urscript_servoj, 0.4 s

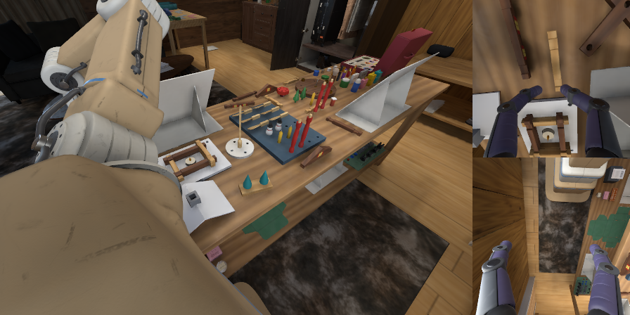R joints 147 16 -120 99 -71 50 78, 366 -177 305, 0 0 -100, 0 100 0, 126, tips 0 -74 146, 0 74 147. L joints 129 49 85 113 60 14 7, 16 613 82, 1 -4 -100, 11 99 -4, 29, tips 0 23 146, 0 -23 146. Torso joints 440. Base. Head 55 45. Camera 72 69 537, 40 58 -71, 82 -57 0
servoj([2.5734, 0.2729, -2.0943, 1.7227, -1.2310, 0.8767, 1.3527]) # right
rq_move(0) # right
set_thumb([0.000, -0.074, 0.146]) # right
set_index([0.000, 0.074, 0.147]) # right
servoj([2.2496, 0.8635, 1.4804, 1.9702, 1.0524, 0.2460, 0.1212]) # left
rq_move(196) # left
set_thumb([0.000, 0.023, 0.146]) # left
set_index([0.000, -0.023, 0.146]) # left
set_torso([0.440])
set_base([0.000, 0.000, 0.0000])
set_head([0.9610, 0.7863])

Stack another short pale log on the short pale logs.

servoj([2.5727, 0.2728, -2.0959, 1.7214, -1.2308, 0.8761, 1.3509]) # right
servoj([2.2545, 0.9581, 1.5001, 1.9586, 1.0062, 0.1594, 0.2008]) # left
set_base([0.000, 0.000, 0.0002])
